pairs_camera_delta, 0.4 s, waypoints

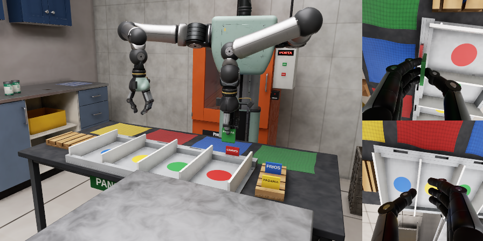R -184 -49 1267, -1 97 25, 97 7 -24, 24, tips 0 -22 145, 23 20 147, 0 20 146, -23 20 147. L 195 38 1160, 4 94 33, -41 31 -86, 1, tips 0 11 144, 23 -8 147, 0 -8 147, -23 -8 146. Base. Camera 460, 1 -97 -25

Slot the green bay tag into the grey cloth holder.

R: position x=+0 y=+0 z=+0 grip=+1 thumb thumb_x=+0 thumb_y=+0 thumb_z=+0 index index_x=+0 index_y=+0 index_z=+0 middle middle_x=+0 middle_y=+0 middle_z=+0 ring ring_x=+0 ring_y=+0 ring_z=+0 | L: position x=-117 y=-12 z=+76 rotation rx=+0.1 ry=+1.6 rz=+0.9 grip=-1 thumb thumb_x=+0 thumb_y=-31 thumb_z=-19 index index_x=+0 index_y=+18 index_z=-9 middle middle_x=+0 middle_y=+18 middle_z=-9 ring ring_x=+0 ring_y=+16 ring_z=-8 | base forward=+0 left=+0 turn_left=+0.0
